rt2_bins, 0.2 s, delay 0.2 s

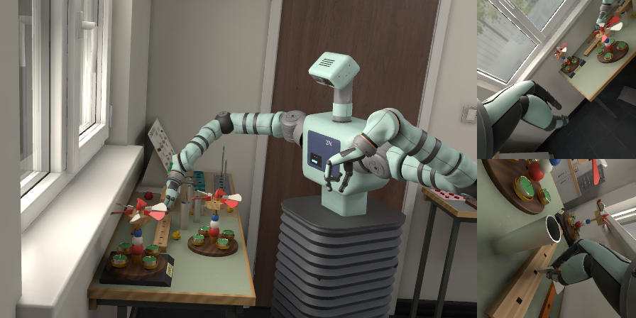R 571 -267 60, 34 -9 -94, 43 90 6, 0, tips 13 34 104, 14 46 105, 5 37 57. L 340 379 342, 1 0 -100, -90 43 -1, 7, tips 13 -25 105, 13 -54 106, 5 -37 62. Base. Camera 1144 1347 689, -46 -86 -23, -89 45 9

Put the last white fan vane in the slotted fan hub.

0 132 147 152 128 128 151 255 128 128 128 128 128 128 128 128 127 128 128 128 128 128 128 233 128 128 128 128 128 128 128 128 128 128 128 128
